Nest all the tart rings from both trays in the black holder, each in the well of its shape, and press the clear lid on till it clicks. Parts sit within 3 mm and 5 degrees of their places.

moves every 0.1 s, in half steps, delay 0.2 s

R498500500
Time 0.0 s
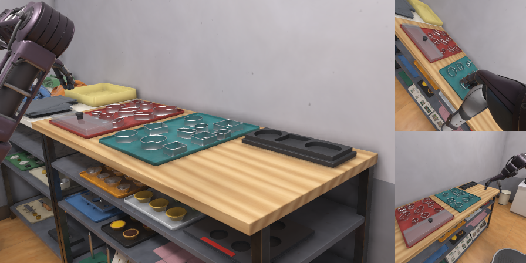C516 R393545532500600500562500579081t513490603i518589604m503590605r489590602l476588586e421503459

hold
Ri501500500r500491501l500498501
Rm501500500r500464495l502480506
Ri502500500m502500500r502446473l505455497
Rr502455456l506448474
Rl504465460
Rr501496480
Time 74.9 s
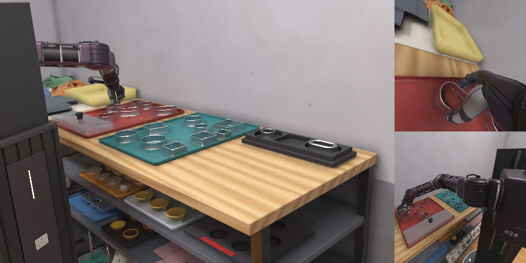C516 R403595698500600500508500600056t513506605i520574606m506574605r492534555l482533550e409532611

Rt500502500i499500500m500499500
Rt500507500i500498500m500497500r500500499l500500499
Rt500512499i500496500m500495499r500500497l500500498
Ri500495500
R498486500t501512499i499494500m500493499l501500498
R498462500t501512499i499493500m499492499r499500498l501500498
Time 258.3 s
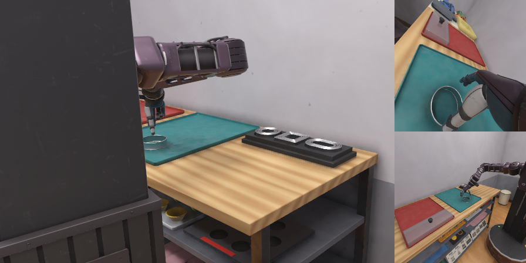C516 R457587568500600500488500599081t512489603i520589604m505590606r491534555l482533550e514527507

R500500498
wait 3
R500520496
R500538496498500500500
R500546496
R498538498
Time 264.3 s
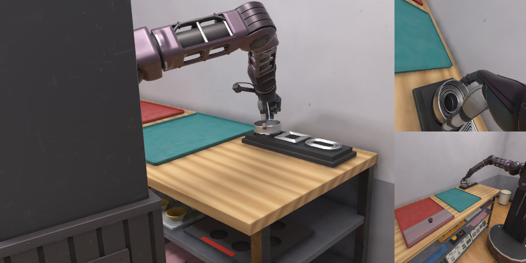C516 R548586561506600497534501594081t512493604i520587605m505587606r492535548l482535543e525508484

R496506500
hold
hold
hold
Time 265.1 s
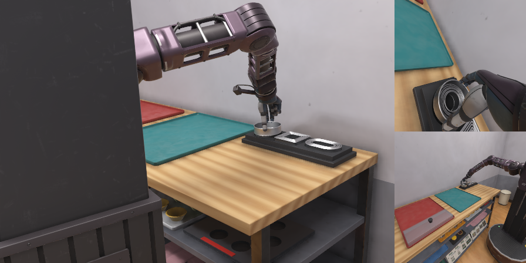C516 R548588561506600497534501594081t512493604i521586605m505587606r492536547l482535543e525508485

R496506500
R494504500
R494506500
R496508500
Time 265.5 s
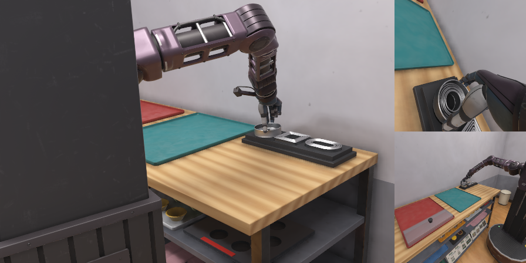C516 R548589561506600497534501594081t512493604i521586605m505587606r492536547l482536542e525509485

R496508500t502513502
hold
hold
hold
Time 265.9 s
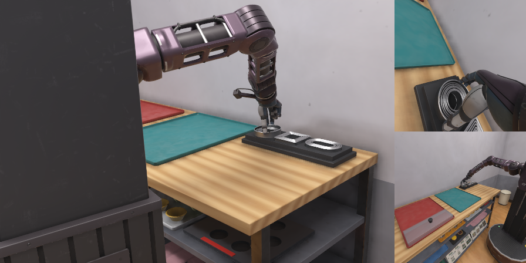C516 R548590561506600497534501594081t512493604i521586605m505587606r492536547l482536542e524509486

R498504498500500504500
R500508498503500510500
R500508498
R498506500
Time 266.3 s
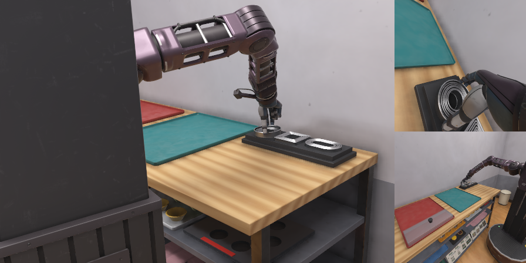C516 R548591561503600498534501594081t512493604i520586605m505587606r492536547l482536542e525510486

hold
hold
hold
R496500500t501507502i499496501m500497500
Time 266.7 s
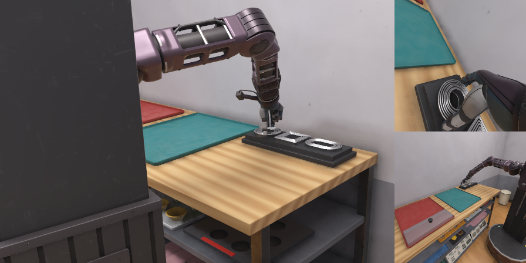C516 R548592561502600499534501594081t512492604i520586605m505586606r492536547l482536542e525511486

Rt499500500i500499500m500500501
Rt500498500i500502500m500501500
R496498498t500497499i500504499
R496490498i500503499
R496480498
R496470500
R496468500m500501500r500500501l500500501
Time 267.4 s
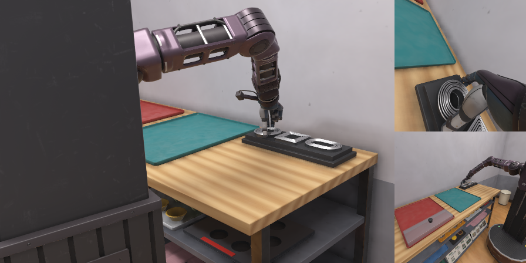C516 R548590561502600499534501594081t512489603i520588605m505587606r492536547l482536542e525510485

R498476500i500503499r500497503l501498503
Ri500503499m500502499r500498505l500499503
Ri500502499r500499503l501498505
Rr500500502l500499503
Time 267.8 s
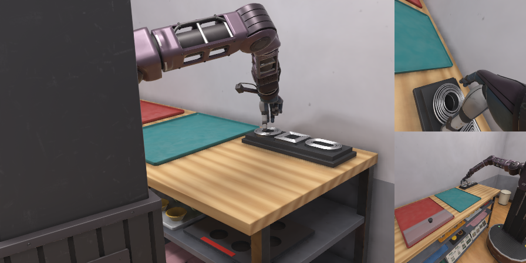C516 R548586561502600499534501594081t512489603i520589604m505588606r492533550l482534545e525508483

Rt500501500r500500502
Rl500500501
Rr500500502l500500501
Rr500500502l500500501
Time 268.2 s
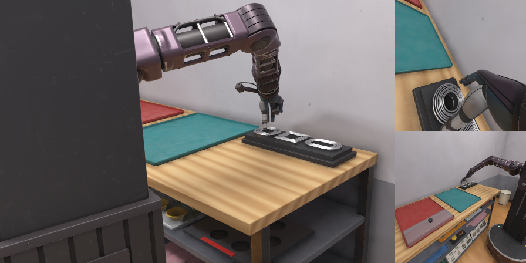C516 R548586561502600499534501594081t512490603i520586605m505589605r492534553l482533548e525508483

Rl500500501
Rr500500502l500500501
Rl501500501
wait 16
R496496500t501501501i500501500m500498500
R492480500500502500500t500518502i500489500m500487500
R482464503500506500500t500517501
R454468508500514502500i500490499m500488500
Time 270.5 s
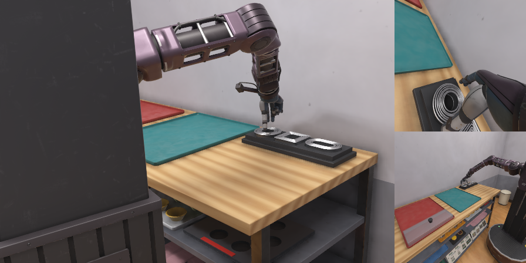C516 R548586561502600499534501594081t512490603i520586605m505588605r492533556l483533550e525508483

R423484516500522502500t500509499i500491499m500488500e493488510
R401496521500530502500t500507500i500494500m500489500e495504518
R395498524502532500500i500494500m500495500
R397498525504532500500t500502500i500499500m500499500
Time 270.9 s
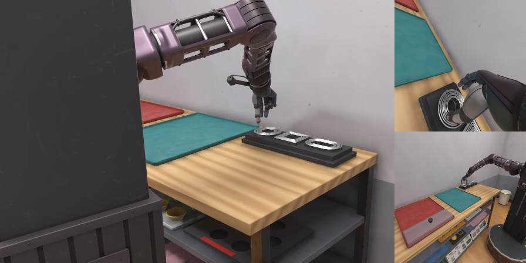C516 R536581564501600498546501589048t512510604i520570605m505570605r492533556l483533550e524505484

R403498523502530502500t501505500i500497500m500499500r500500499
R415498519502528502500t500501500i500497500m500497500r499500500
R433500514500522502500t500503500m500498500
R460500508500512500500t500499500i500500501m501500500
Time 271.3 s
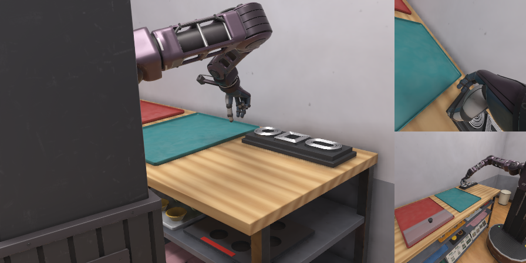C516 R519581568500600500562500579042t513514604i520568605m505568605r492533555l483533550e523510490

R482500503i500499500m500499500
R494500500r501500500
R498500498500500500500m500499500
hold
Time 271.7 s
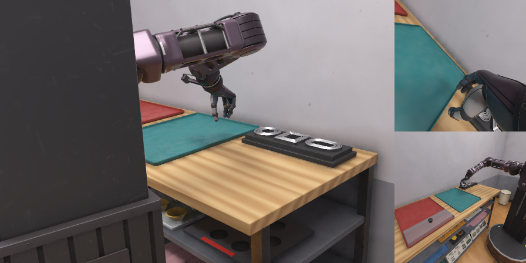C516 R512581569500600500568500574040t513514604i520566605m505566605r491533555l482533550e522512493

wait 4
R500500500
hold
hold
hold
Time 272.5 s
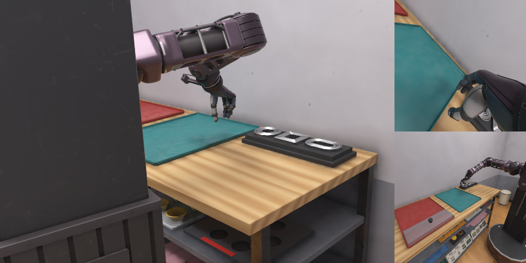C516 R513581569500600500568500574040t513513604i520565605m505565605r492533555l482533550e522512493

R498498498
B505499507
B513498519
B522498534
B531497547
B539496558
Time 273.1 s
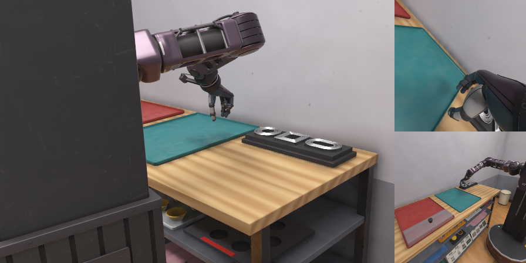C516 R507581574499600500565500576040t513513604i520565605m505565605r492533555l482533550e517512502

B545496568
B549497575
B553497579
B553496579
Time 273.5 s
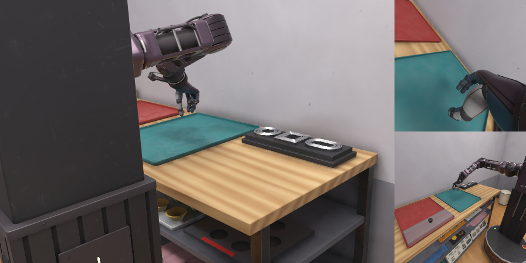C516 R473581601499600500551500586040t513513604i520565605m505565605r492533555l482533550e493512532

B552496578
B549496574
B544497566
B537497557
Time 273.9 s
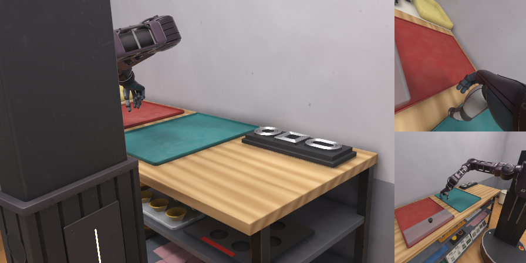C516 R416581628500600500529500596040t513513604i520565605m505565605r492533555l482533550e458512563

B530497546
B521497533
B512499518
hold
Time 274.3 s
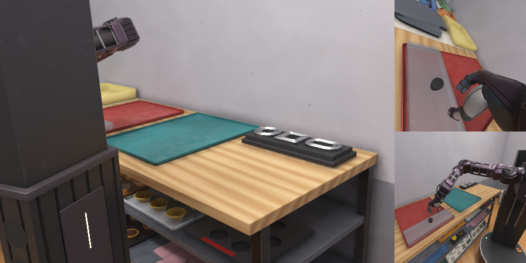C516 R382581636500600500515500599040t513513604i520565605m505565605r492533555l482533550e433512578

hold
hold
hold
hold
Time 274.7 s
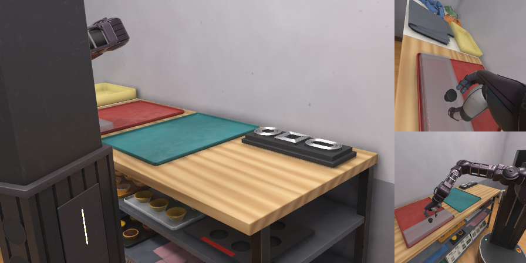C516 R380581636500600500514500599040t513513604i520565605m505565605r492533555l482533550e431512579

hold
hold
R495512512
R491526524
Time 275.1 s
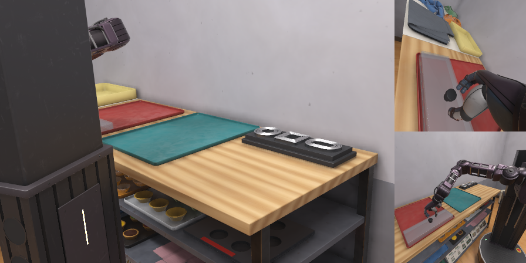C516 R380581636500600500514500599040t513513604i520565605m505565605r492533555l482533550e431512579

R489538523
R493538514
R498532502
R500526498
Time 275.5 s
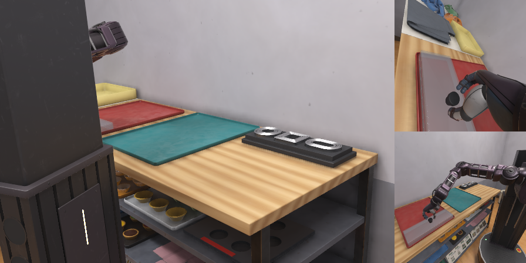C516 R378587640500600499514501599040t513513604i520565605m505565605r492533555l482533550e427517581

R500518498
hold
hold
hold
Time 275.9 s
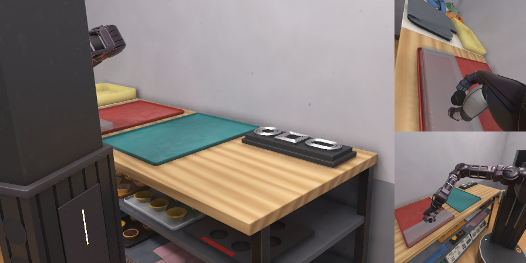C516 R379591641500600500514500599040t513513604i520565605m505565605r492533555l482533550e426518582

R498484498
R498468498
R498454498
R500456498
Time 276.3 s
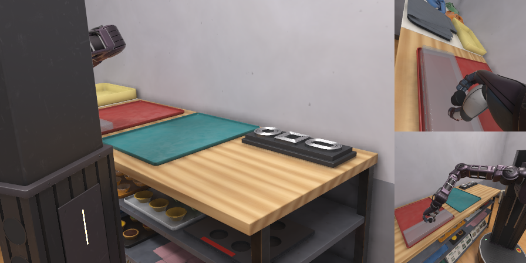C516 R378589641500600500514500599040t513513604i520565605m505565605r492533555l482533550e427517581

R500468498
R498484498
R498496498
hold
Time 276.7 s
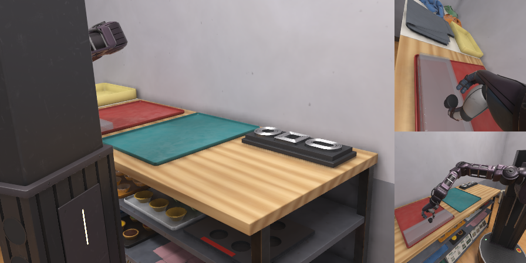C516 R379582640500600500514500599040t513513604i520565605m505565605r492533555l482533550e428515580

hold
R500518498
R500536498502500498500
R498548498
R498540498
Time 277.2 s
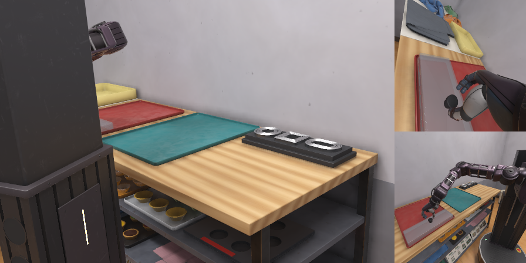C516 R379584640500600500514500599040t513513604i520565605m505565605r492533555l482533550e427516581

R500524498
hold
hold
hold
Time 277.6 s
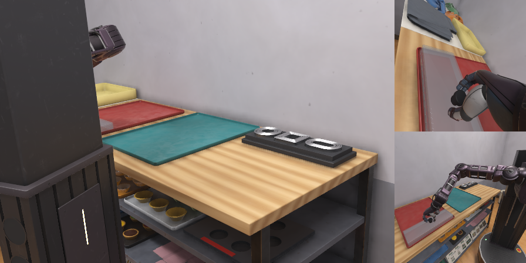C516 R379591640501600500514499599040t513513604i520565605m505565605r492533555l482533550e426518582

R496498494
R493498490
hold
hold
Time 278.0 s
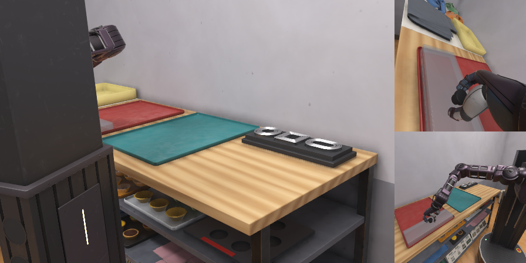C516 R378591640501600500514499599040t513513604i520565605m505565605r492533555l482533550e426518582

hold
Rt500506500i500495500m500494500
Rt500512500i500489500m500488500
Ri500489500m500488500
Rt500503500i500497500m500498500
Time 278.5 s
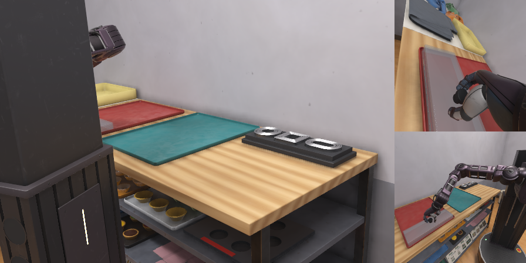C516 R378591639501600501514499599031t513518604i520561605m505560605r492533555l482533550e426518582

Rt500500499i500502500m500501499r500500499
Rt500504498i500502499m500500498r500500497l500500498
R500494498t501510497i499495499m500493498
R500476498t501511498i499493499
R500452498t500505500i500496500m500495500r500500498l500500498
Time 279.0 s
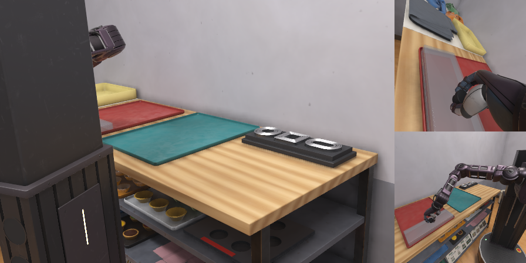C516 R378591639501600500514499599021t513524603i520557605m506557604r492533554l482533549e426518582

R502426498500498500500t500506499m499495498r500500498
R512412503500492500500t500507498m499494498r500500498l501500498
R536428508500482500500t501509497i500497499r499500498l501501498
R559458515500472500500r499500498
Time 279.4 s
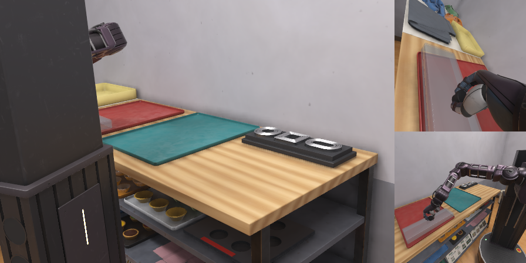C516 R378581639501600500513499599018t513525604i520554605m505556605r492533551l482533547e429513579

R573484520500466500500t500509498i499495499m500492498r500500498l500500498
R577494522500462500500m500492497r500501498l500500498
R577498520500462500500e529480474
R577498520500462500500
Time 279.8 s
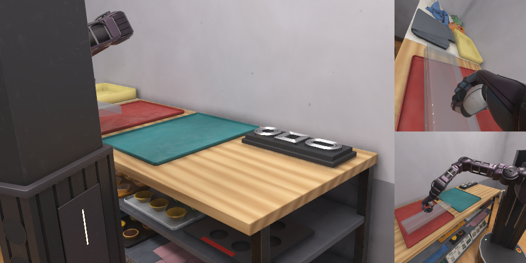C516 R391574643500600500491500600016t513526604i520553605m505556606r492533549l482534544e437505573

R577496520500464500500
R573494522502466500500
R563496517502470500500i500497499r500501499l500501500
R549496513502474500500
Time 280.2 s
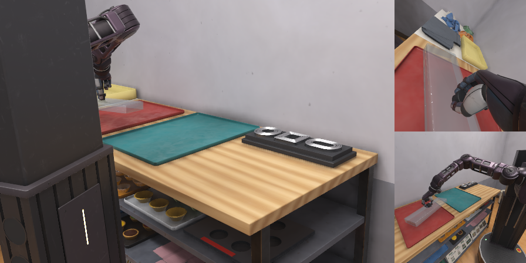C516 R405574647500600500470500595016t513525604i520553605m505555605r492534548l482534543e441504570

R526498505500484498500
R508498500
R498498498
hold
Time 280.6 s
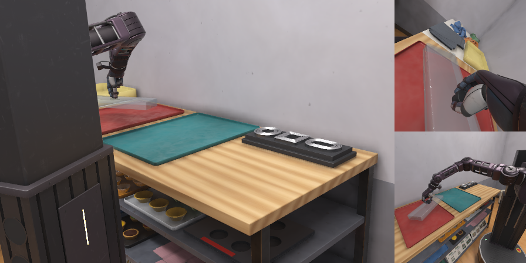C516 R413574650500600501457499590016t513526604i520553605m505555605r492535547l482535543e444509569

hold
hold
hold
hold
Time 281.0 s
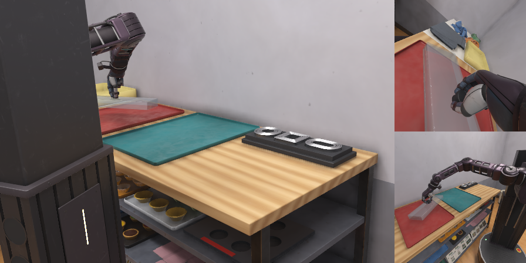C516 R413574650500600500457500590016t513526604i520553605m505555605r492535547l482535543e444509569

R496496498
hold
R496496496
hold
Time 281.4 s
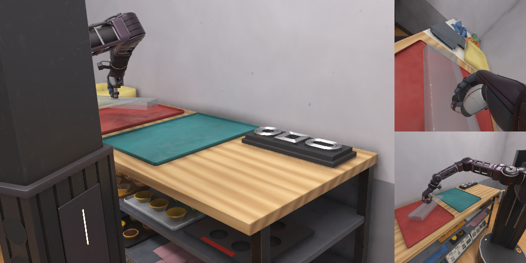C516 R413574650500600500457500590016t513526604i520553605m505555605r492535547l482535543e444509569

hold
Rt499510497r499501499
B498500497
B490501490
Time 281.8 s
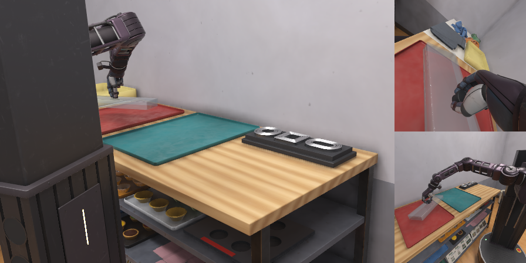C516 R413574650500600500457500590016t513526604i520553605m505555605r492535547l482535543e444509569

B479503479
B468505467
B458507455
B449509446
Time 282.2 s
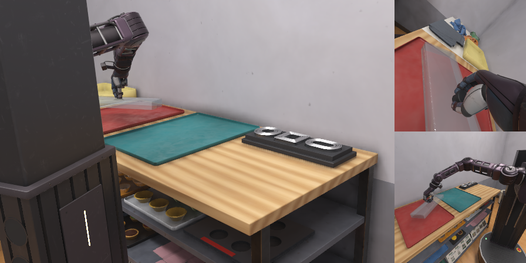C516 R424575646501600500460500592016t512526604i520553605m505556605r491536547l482535543e455509561

B441511438
B437512434
B433513429
R498496496 B432513428
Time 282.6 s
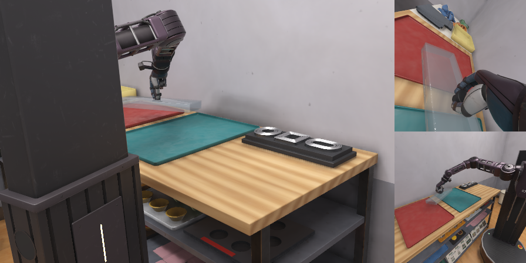C516 R476574621500600500477500597016t512526604i520553605m505556605r491536547l482535543e488509535

B431513427
B434512430
B439511435
B445510442
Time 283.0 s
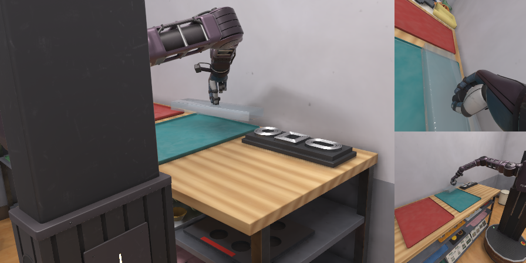C516 R522574588500600500495500600016t512526604i520553605m505556605r491536547l482535543e522509497

B452509450
Rt501509497i499497499m500492496 B463507461
B473504471
B484502483
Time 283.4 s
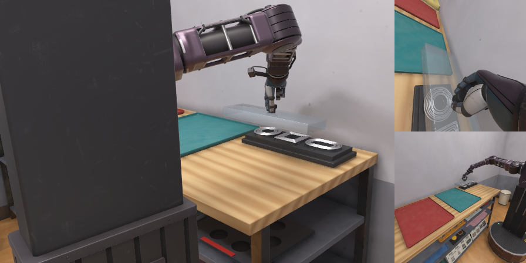C516 R557574552500600501511499599016t512526604i520553605m505556605r491536547l482535543e541509465

hold
hold
hold
hold
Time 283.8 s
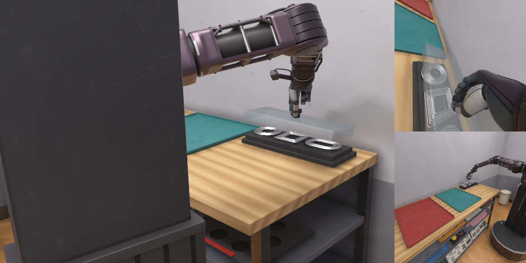C516 R565574542500600500515500599016t513526604i520553605m505555605r491536547l482535543e544509458

hold
hold
hold
hold
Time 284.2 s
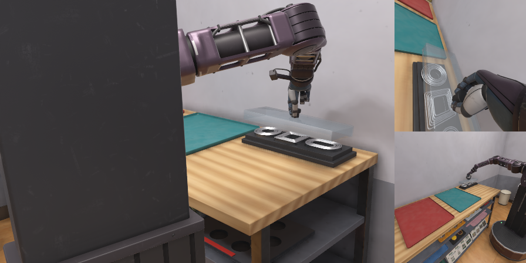C516 R565574542500600500515500599016t513526604i520553605m505555605r491536547l482535543e544509458

R496508496502500494500
R496518492505500490500
R495524488505498488500
R495522490505498488500
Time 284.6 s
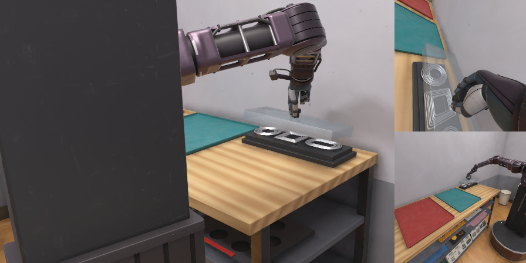C516 R565575542502600501515498599016t513526604i520553605m505555605r491536547l482535543e544508458

R494514494
R496506496
R496500498
hold
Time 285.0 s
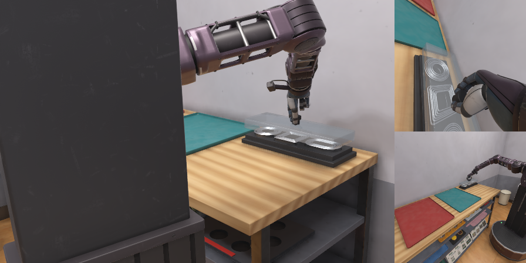C516 R565580541509600504514495599016t513526604i520553605m505555605r491536547l482535543e544507458

R496498500
hold
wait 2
R506498504498500504500
R514498509493500512500
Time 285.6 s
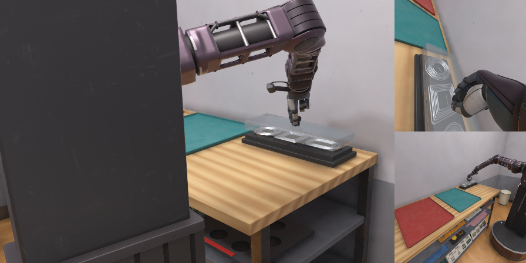C516 R565580541508600504514495599016t513526604i520553605m505555605r491536547l482535543e544507458

R517502511491500518500
R514508509491500518500
R508512504493500512500
R500514502
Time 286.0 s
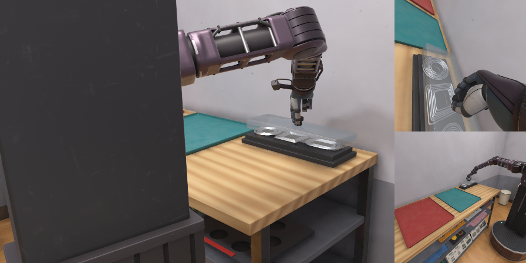C516 R567581542500600499514501599016t513526603i520553605m505555605r491536547l482535543e544514461

R494510496
R490502491
R487496489
R484496493
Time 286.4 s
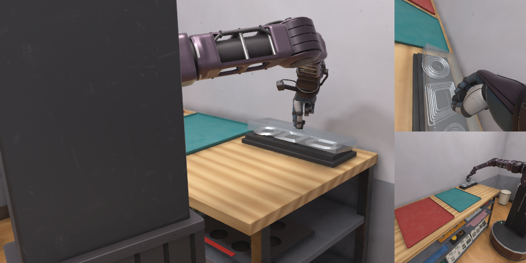C516 R568584542496600497514503599016t513526603i520553605m505555605r491536547l482535543e544515462

R486498499
R488498505
R490498507498500498500
R492500506496500496500
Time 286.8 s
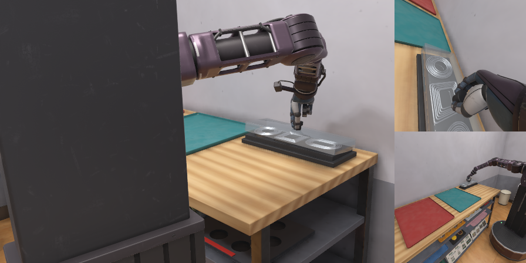C516 R566583541497600497514503599016t513526603i520553605m505555605r491536547l482535543e544514461

R492502500501500490500
R490504495509500484500
R490504491513500481500
R490504491513500485500
